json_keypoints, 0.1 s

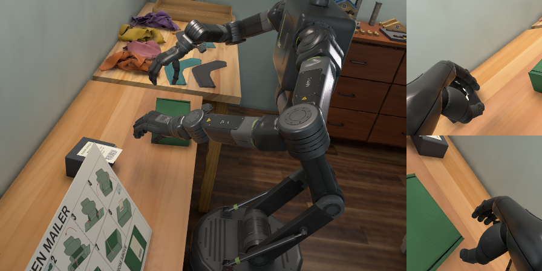R 460 -100 952, 6 3 -100, 88 47 7, 64, tips 14 7 124, 21 86 125, 4 87 125, -13 87 122, -28 88 110. L 457 255 931, 32 -34 -88, -84 32 -43, 24, tips 15 -27 124, 21 -66 125, 4 -66 125, -12 -67 122, -27 -69 109. Base. Camera 330 1249 1580, -3 -85 -53, -99 -5 13
{"right": {"points": [452.1, -103.8, 1071.9, 422.6, -119.6, 949.3, 496.5, -80.6, 955.1], "thumb": [14.5, 7.4, 124.5], "index": [20.6, 85.8, 125.2], "middle": [4.1, 86.5, 125.0], "ring": [-12.6, 86.7, 121.8], "little": [-27.8, 88.4, 109.5]}, "left": {"points": [418.2, 296.0, 1036.6, 438.5, 262.3, 921.1, 475.5, 248.1, 940.1], "thumb": [14.6, -27.1, 124.0], "index": [20.7, -65.9, 125.3], "middle": [4.3, -66.3, 125.2], "ring": [-12.4, -66.9, 121.7], "little": [-27.3, -68.5, 109.2]}, "base": [0.0, 0.0, 0.000]}

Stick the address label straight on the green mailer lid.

{"right": {"points": [452.5, -104.3, 1071.7, 422.8, -120.2, 949.2, 496.8, -81.1, 954.9], "thumb": [14.5, 7.6, 124.5], "index": [21.3, 85.8, 125.3], "middle": [4.0, 86.3, 125.0], "ring": [-12.6, 86.4, 121.7], "little": [-28.0, 89.4, 109.5]}, "left": {"points": [419.4, 315.8, 1031.2, 448.6, 274.6, 920.2, 484.2, 262.5, 942.6], "thumb": [14.7, -26.9, 124.1], "index": [20.7, -66.0, 125.3], "middle": [4.3, -66.6, 125.1], "ring": [-12.4, -66.7, 121.7], "little": [-27.4, -68.6, 109.2]}, "base": [0.1, 0.0, 0.000]}
